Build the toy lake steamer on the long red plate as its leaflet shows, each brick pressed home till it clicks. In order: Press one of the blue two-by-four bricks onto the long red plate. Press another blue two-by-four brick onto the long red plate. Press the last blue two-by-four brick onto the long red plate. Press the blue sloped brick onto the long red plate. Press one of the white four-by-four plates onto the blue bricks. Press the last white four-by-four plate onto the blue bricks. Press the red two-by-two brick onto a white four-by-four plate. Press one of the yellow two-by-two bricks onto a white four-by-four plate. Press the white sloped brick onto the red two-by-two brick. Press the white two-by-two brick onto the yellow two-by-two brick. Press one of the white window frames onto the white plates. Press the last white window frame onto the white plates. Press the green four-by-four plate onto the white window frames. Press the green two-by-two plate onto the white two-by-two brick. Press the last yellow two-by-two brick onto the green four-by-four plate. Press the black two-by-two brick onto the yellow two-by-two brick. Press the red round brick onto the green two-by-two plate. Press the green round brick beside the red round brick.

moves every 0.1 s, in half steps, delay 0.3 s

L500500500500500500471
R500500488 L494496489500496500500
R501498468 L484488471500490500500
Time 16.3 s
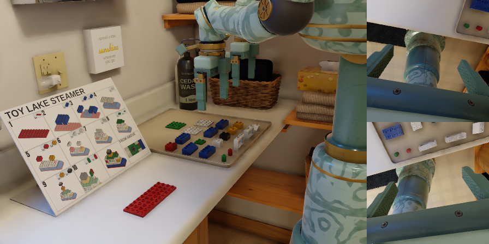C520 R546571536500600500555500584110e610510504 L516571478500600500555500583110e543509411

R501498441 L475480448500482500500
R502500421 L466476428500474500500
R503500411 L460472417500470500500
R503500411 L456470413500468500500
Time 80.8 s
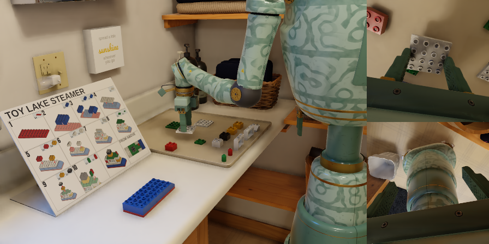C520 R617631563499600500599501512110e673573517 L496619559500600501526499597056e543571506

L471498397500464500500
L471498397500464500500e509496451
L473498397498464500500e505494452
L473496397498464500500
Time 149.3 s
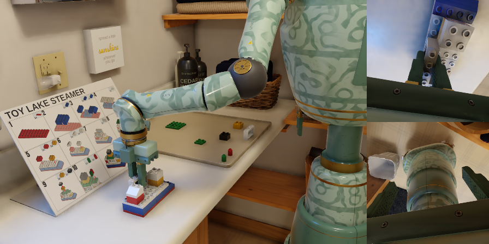C520 R618631563499600500599501512110e673572517 L463621461500600500588500452014e533547448

L500516500
L500520500
hold
hold
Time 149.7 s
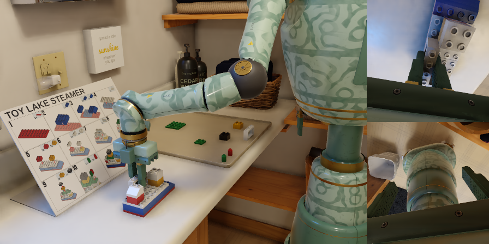C520 R618631563499600500599501512110e673572517 L463621461499600500588501452014e532548449

L500508500
L500502500
hold
hold
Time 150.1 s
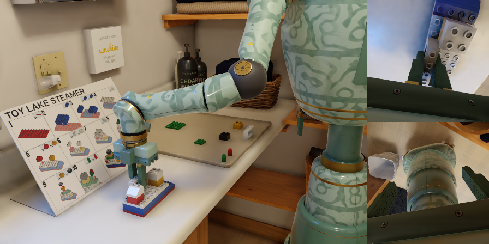C520 R618631563499600500599501512110e673572517 L463622461499600500588501452014e532548449

hold
L502502500500500500510
hold
hold
hold
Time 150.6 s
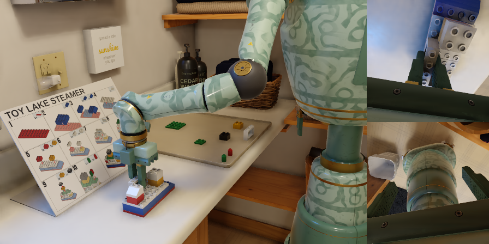C520 R618631563499600500599501512110e673572517 L463622461499600500588501452014e533548449

L500486500
L500466500
L505442507
L516424516
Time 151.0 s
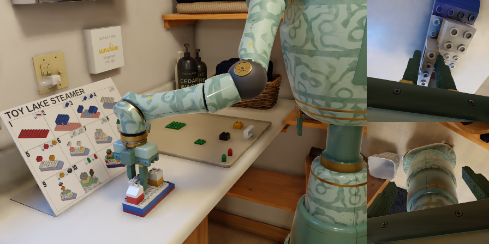C520 R618631563499600500599501512110e673572517 L464622461499600500588500452024e533548448

L535430538500502498500e522480473
L556456561
L570482575
L575500580500502498500
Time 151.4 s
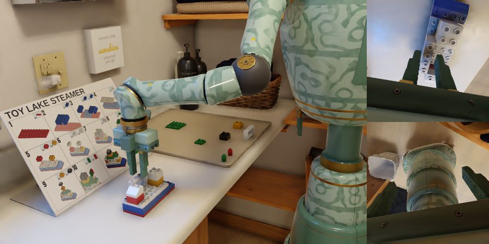C520 R617631563500600500599500512110e673572517 L465611462499600500588501452024e534544444

L575508582e533520509
L575510582e530526517
L575510584e526524518
L575510584500502498500e521524519
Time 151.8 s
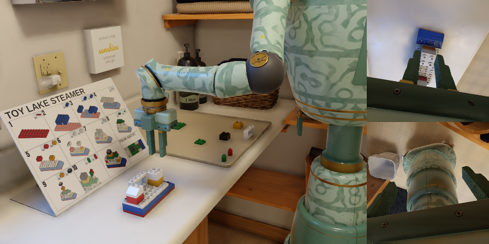C520 R618631563499600500599501512110e673572517 L480605479499600499587500451024e543545442

L573510582e521528523
L573510582502502498500e520532529
L573508580e519532533
L575508580500502500500e520534539
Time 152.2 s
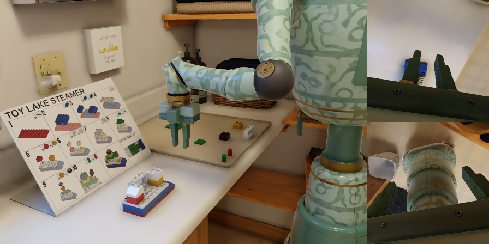C520 R618631563499600500599501512110e673572517 L495607494499600499587500450024e547549445

L573508580500502500500e520536545
L573508580500502498500e523538552
L573508582e526536556
L573510582e531534561
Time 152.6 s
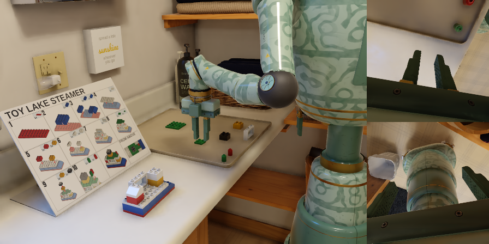C520 R618631563499600500599501512110e673573517 L513610514499600500586500449024e553558455

L573510580500502500500e533532564
L573508580e535528564
L573508580e518522559
L573508580500502498500e504518557
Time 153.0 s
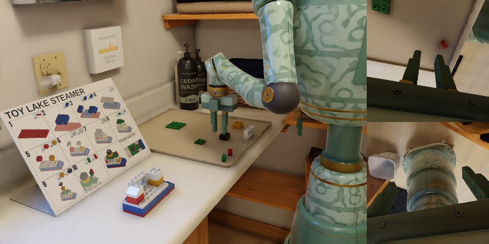C520 R618631563499600500599501512110e673573517 L529612531500600500586500448024e560565468

L569510577e500518557
L564510570502502498500e494514554
L552512556e494510542
L535516538
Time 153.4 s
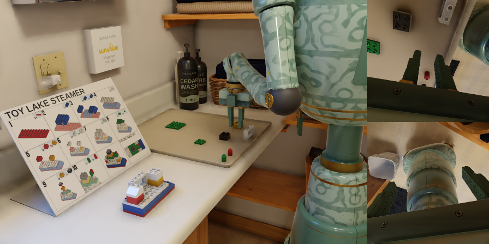C520 R618631563499600500599501512110e673572517 L545614549500600499585500447024e562570481

L519516521
L507508507500500500500
hold
hold
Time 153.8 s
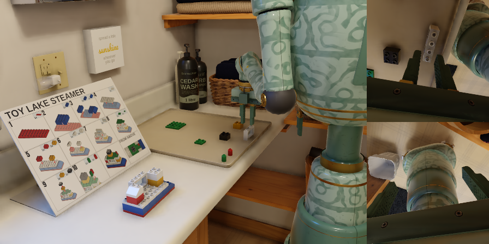C520 R618631563499600500599501512110e673573517 L554617559500600500584500446024e562571488

hold
L502518500500502500508
L502538502
L500544502
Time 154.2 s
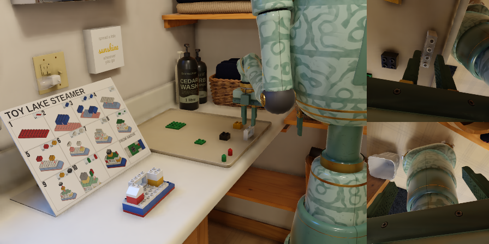C520 R618631563499600500599501512110e673573517 L555618560500600500584500446024e562571489

L502540500
L500530500
L500518500
hold
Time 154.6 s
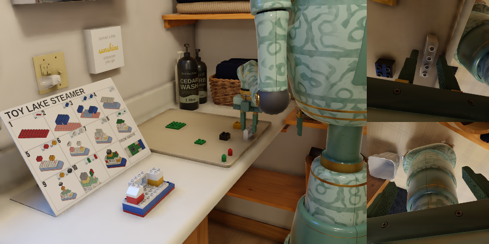C520 R617631563499600500599501512110e673573517 L555626560500600499584500446032e557572488

hold
hold
L502500498500500500468
hold
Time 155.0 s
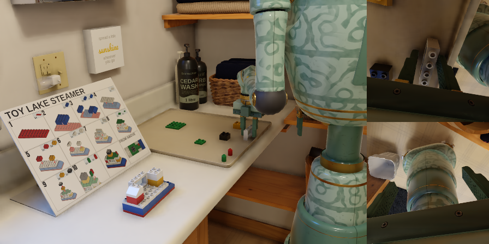C520 R618631563499600500599501512110e673573517 L555629560500600500584500446032e556572488

L500500500
hold
L496490497
L493472491
L480464471
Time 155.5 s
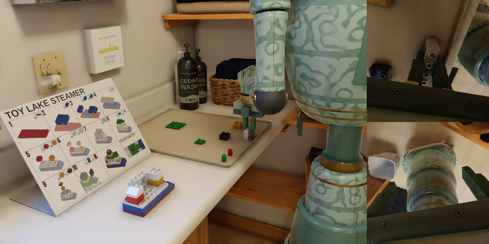C520 R618631563499600500599501512110e673573517 L555629560500600500584500446015e556572488

L460468444
L444476425500498500500
L438482416
L436486414
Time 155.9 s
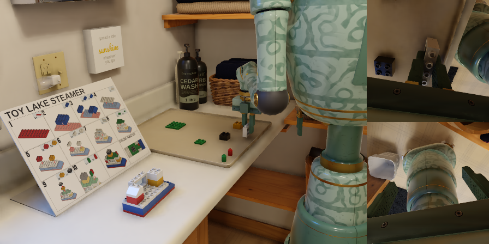C520 R618631563499600500599501512110e673573517 L553624558500600500584500446014e557571485

L436488416500498500500
L436488416
L436488414
L436488414498498500500
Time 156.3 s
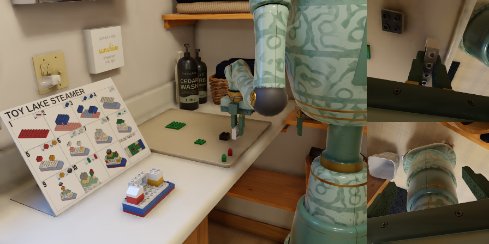C520 R618631563499600500599501512110e673573517 L539619538500600500585500447014e548563464

L438490416
L438488416500498502500
L436488414500498502500e494438443
L436488414e505444452
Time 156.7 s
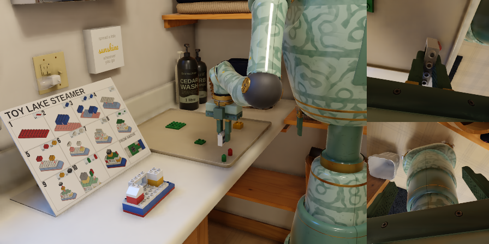C520 R618631563499600500599501512110e673573517 L525617520501600500585499448014e541551448

L436488416500498500500e529464466
L436488416e551490483
L438488414500498502500e557508496
L438488412498498502500e549518507
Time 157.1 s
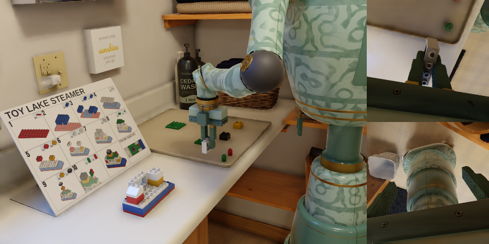C520 R618631563499600500599501512110e673572517 L510614501500600500586500449014e542539438

L438488414498498502500e536526517
L438490416e519528521
L438490416498498500500e498516512
L438492414e484514512
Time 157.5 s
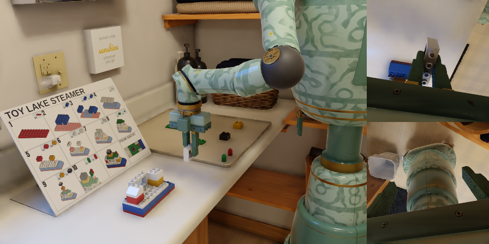C520 R618631563499600500599501512110e673572517 L497611483500600501587500450014e552542439

L436498414498498502500e474508508
L446514427e471506508
L459534447500498502500e474510512
L476544468e481516517
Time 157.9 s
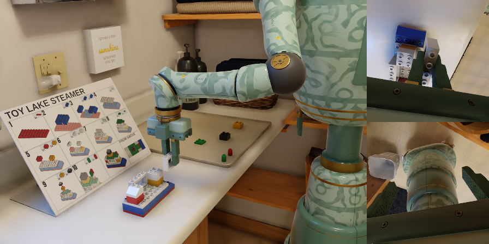C520 R618631563499600500599501512110e673573517 L483609464501600500587500451014e549544441

L492540489e491518517
L500528500
L502512502498500500500
hold
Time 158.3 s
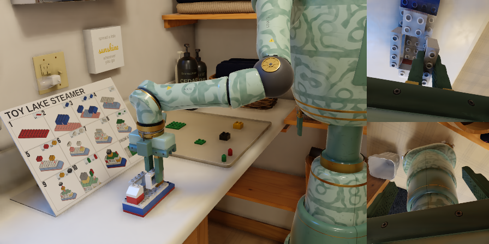C520 R617631563499600500599501512110e673572517 L475615454500600501588500452014e545546443

hold
L495504505
L491506507
L493508505
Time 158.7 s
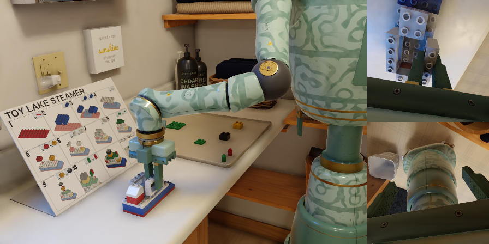C520 R618631563499600500599501512110e673573517 L475618454500600500588500452014e545548444

L498508502
L502506500
L502504500
hold
